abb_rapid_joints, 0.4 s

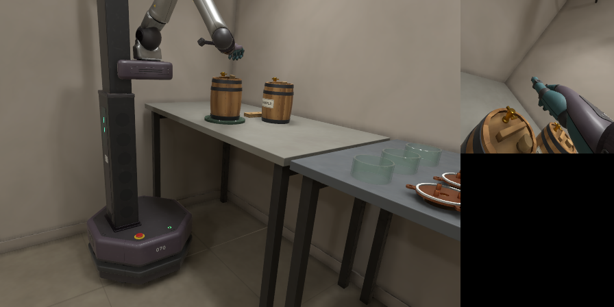R joints 71 39 -1 104 64 91 -146, 350 -258 1064, 47 40 -79, 60 50 62, 0, tips 65 95 80, 23 67 97, 5 69 103, -12 64 98, -30 58 84. Torso joints 748. Base. Camera -486 -1409 1073, 57 76 -29, 81 -58 6
MoveAbsJ [70.9,38.7,-1.3,104.1,64.0,91.5,-145.8], vmax, fine, tool0;
g_MoveTo 0.0;
Set_thumb [64.6,95.4,80.0];
Set_index [22.7,66.8,96.8];
Set_middle [4.7,68.5,102.6];
Set_ring [-12.2,64.4,97.5];
Set_little [-30.1,57.7,84.3];
Set_torso [747.7];
Set_base [0.0,0.0,0.0];

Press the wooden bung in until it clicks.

MoveAbsJ [71.0,40.8,-1.2,104.0,64.0,90.6,-147.5], vmax, fine, tool0;
Set_thumb [64.9,95.6,79.6];
Set_index [22.7,54.4,80.2];
Set_middle [4.6,55.0,84.0];
Set_ring [-12.4,51.1,79.0];
Set_little [-29.2,48.1,68.8];
Set_base [-0.1,-0.2,0.0];
